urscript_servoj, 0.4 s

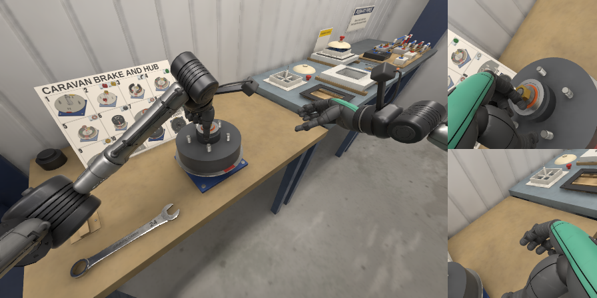R joints 36 75 -29 119 62 -36 85, 559 -221 209, 31 75 -58, 92 -39 -1, 75, tips 15 2 125, 21 91 125, 4 92 126, -12 92 122, -28 93 108. L joints 63 18 -46 106 21 -108 54, 544 50 180, 3 3 -100, -99 -13 -3, 22, tips 15 -19 124, 16 -68 125, 7 -44 74, -10 -40 66, -22 -39 59. Torso joints 229. Base. Head 0 36. Camera 148 -1 484, 72 0 -69, 0 -100 0
servoj([0.6363, 1.3063, -0.5055, 2.0699, 1.0879, -0.6263, 1.4913]) # right
rq_move(57) # right
set_thumb([0.015, 0.002, 0.125]) # right
set_index([0.021, 0.091, 0.125]) # right
set_middle([0.004, 0.092, 0.126]) # right
set_ring([-0.012, 0.092, 0.122]) # right
set_little([-0.028, 0.093, 0.108]) # right
servoj([1.0963, 0.3083, -0.8116, 1.8480, 0.3640, -1.8824, 0.9476]) # left
rq_move(197) # left
set_thumb([0.015, -0.019, 0.124]) # left
set_index([0.016, -0.068, 0.125]) # left
set_middle([0.007, -0.044, 0.074]) # left
set_ring([-0.010, -0.040, 0.066]) # left
set_little([-0.022, -0.039, 0.059]) # left
set_torso([0.229])
set_base([0.000, 0.000, 0.0000])
set_head([-0.0012, 0.6200])

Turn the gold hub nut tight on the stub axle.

servoj([0.6332, 1.3108, -0.5053, 2.0646, 1.0979, -0.6183, 1.4837]) # right
set_index([0.022, 0.092, 0.125]) # right
set_ring([-0.012, 0.093, 0.122]) # right
servoj([1.1412, 0.2597, -0.8187, 1.7150, 0.3530, -1.8273, 0.9181]) # left
rq_move(186) # left
set_thumb([0.015, -0.020, 0.124]) # left
set_index([0.014, -0.078, 0.125]) # left
set_little([-0.021, -0.039, 0.059]) # left
set_base([0.000, 0.000, 0.0016])
